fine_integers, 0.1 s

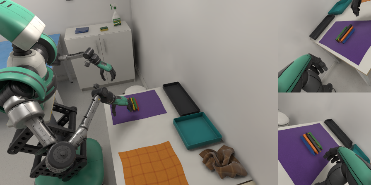R 441 -97 79, 0 0 -100, 94 35 0, 75, tips 16 2 125, 21 91 126, 4 92 125, -12 91 122, -27 90 109. L 400 230 97, 0 1 -100, -94 34 1, 37, tips 15 -20 125, 21 -72 125, 4 -72 125, -12 -73 122, -28 -74 109. Base. Camera 403 -846 802, 15 77 -63, 97 -24 -5
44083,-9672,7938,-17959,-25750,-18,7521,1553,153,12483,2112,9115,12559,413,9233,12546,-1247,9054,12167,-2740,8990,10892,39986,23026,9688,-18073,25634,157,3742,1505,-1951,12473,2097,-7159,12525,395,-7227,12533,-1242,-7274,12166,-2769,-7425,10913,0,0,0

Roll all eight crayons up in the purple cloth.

43590,-9675,7688,-17958,-25758,-9,5662,1453,1120,12482,2112,8011,12563,413,8012,12546,-1248,7847,12168,-2747,7930,10890,40047,21145,9130,-18057,25622,59,3416,1504,-2143,12423,2099,-7078,12522,394,-7035,12533,-1243,-7085,12168,-2760,-7359,10912,0,8,-1
